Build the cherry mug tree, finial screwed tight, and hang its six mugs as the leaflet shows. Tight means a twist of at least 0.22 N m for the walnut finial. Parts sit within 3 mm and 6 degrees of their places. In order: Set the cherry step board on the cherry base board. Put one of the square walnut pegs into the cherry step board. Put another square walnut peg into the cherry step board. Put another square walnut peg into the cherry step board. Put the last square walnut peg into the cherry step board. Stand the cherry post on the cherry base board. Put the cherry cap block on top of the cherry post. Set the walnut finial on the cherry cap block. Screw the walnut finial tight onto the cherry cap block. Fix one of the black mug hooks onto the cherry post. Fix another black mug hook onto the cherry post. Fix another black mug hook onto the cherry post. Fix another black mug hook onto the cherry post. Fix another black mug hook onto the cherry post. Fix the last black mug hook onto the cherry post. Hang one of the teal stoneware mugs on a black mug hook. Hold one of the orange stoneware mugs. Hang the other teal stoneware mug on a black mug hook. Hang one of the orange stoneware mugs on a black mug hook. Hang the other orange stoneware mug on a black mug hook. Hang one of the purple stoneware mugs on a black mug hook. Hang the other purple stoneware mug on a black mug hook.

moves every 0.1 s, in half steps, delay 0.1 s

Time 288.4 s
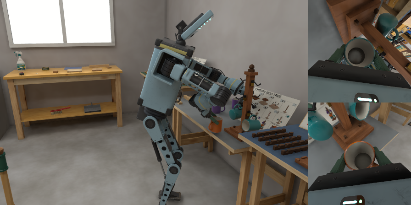C517 R612658624574564481474500403078e594595566 L660653648451549428515423438078e625595723

L508514474e498508448
L508518479
L508516483
L503516488
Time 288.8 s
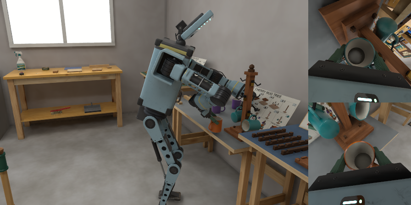C517 R612658625574564481474500403078e594595566 L662657643451549428514423438078e625597711

hold
hold
hold
L500502500502500499512
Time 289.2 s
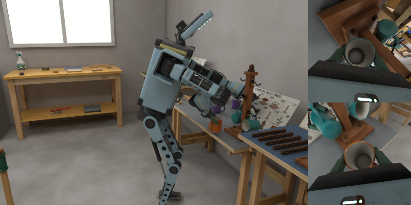C517 R612658625574564481474500403078e594595566 L662658643451549428514423438078e624597707

hold
hold
hold
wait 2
R502492499490494502500 L503490512
